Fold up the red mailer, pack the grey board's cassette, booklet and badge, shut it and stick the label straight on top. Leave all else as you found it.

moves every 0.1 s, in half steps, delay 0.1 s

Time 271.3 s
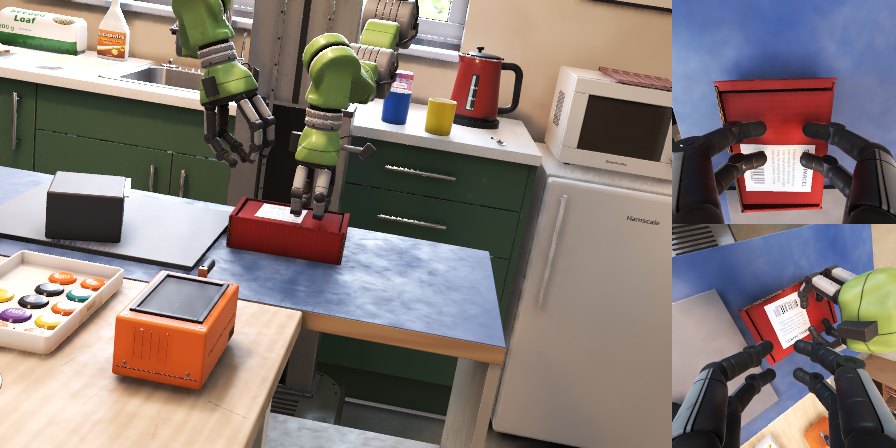C516 R473572579540591488581459457021t519481646i518518646m482518647r482482646e438534660 L504593577500600498488498401034t518525631i518475631m482474631r482525631e521539653

L526512498r500500499
L510526500
L500528502
L499520502
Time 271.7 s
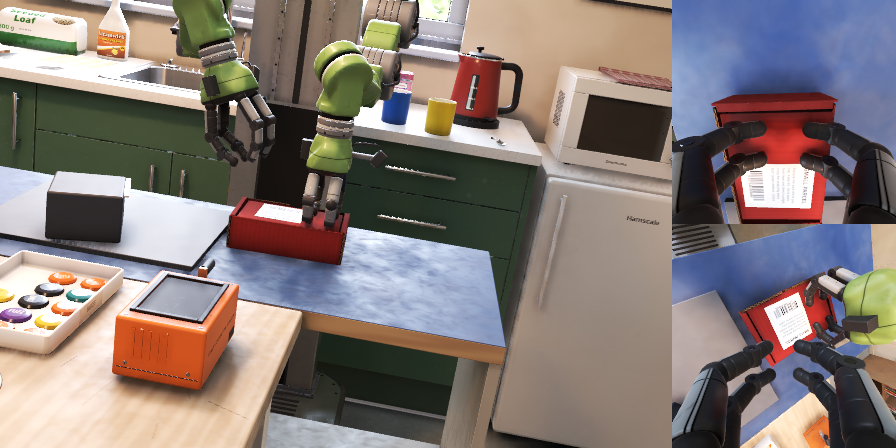C516 R474571579540591488581459457021t519481646i518518646m482518647r482482646e438534660 L507596576500600497488497401034t518525630i518475630m482475630r482525630e522540653

L499512504
L499500502
L499486502r500500501
L500470502r500500502
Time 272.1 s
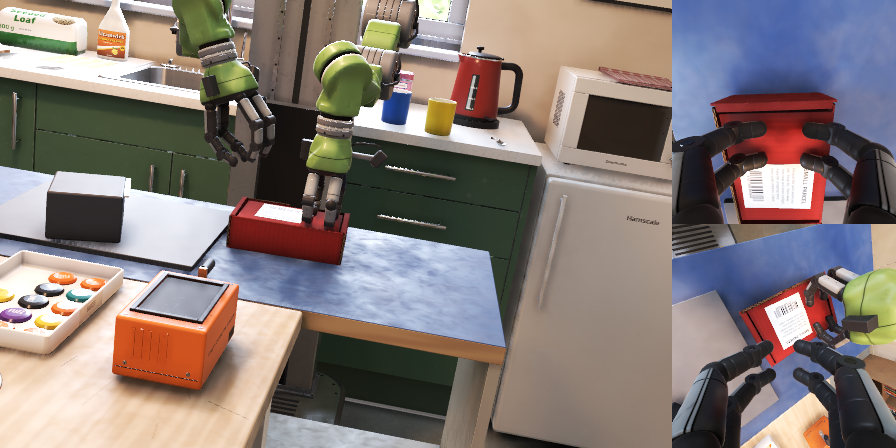C516 R474572579540591488581459457021t519481646i518518646m482518647r482482646e438534660 L507595576500600498488498401034t518525630i518475630m482475631r482525630e522540653

L505444503r500500501e501488496
L516428506e504486491
L543434508e513486493
Re499508496 L570450508e524486498
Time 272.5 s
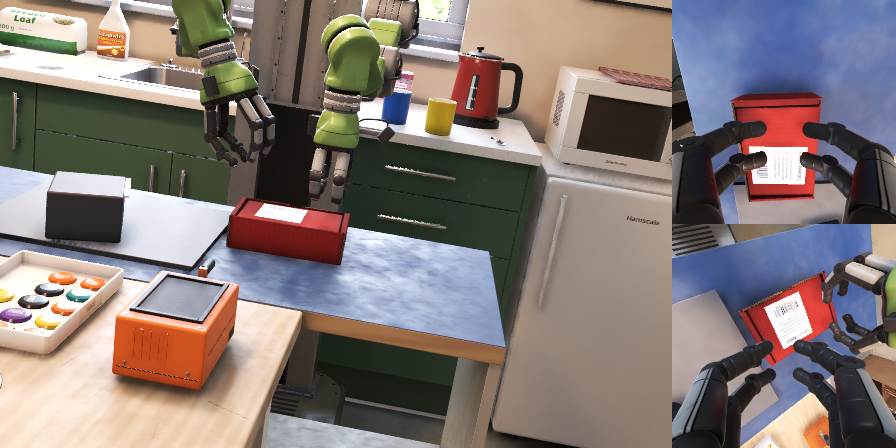C516 R473571579540591488581459457021t519481646i518518646m482518647r482482646e438534661 L512582577500600497488497401034t518525631i518475631m482475631r482525631e524537653

L586464506e528488497
Re501504496 L590470507e531486499
L590470507
L587472510
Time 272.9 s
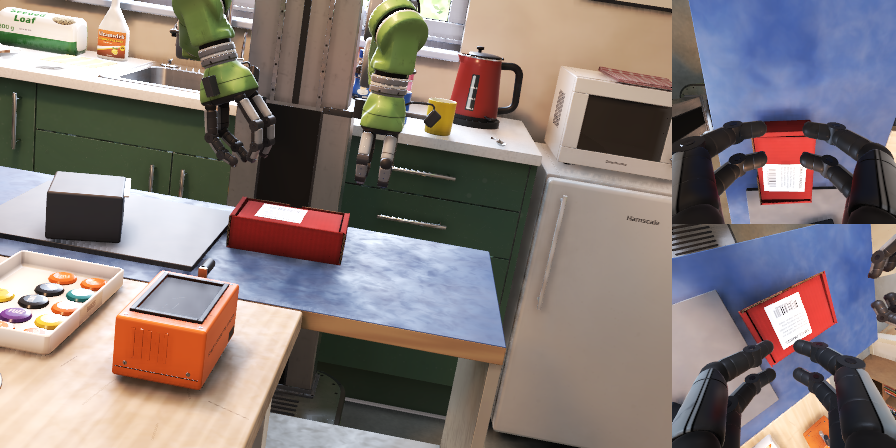C516 R474572579540591488581459457021t519481646i518518646m482518647r482482646e438535660 L531575578499600497488497401034t518525631i518475631m482475631r482525631e530535654

L572476509
L555480507
L530488505
hold
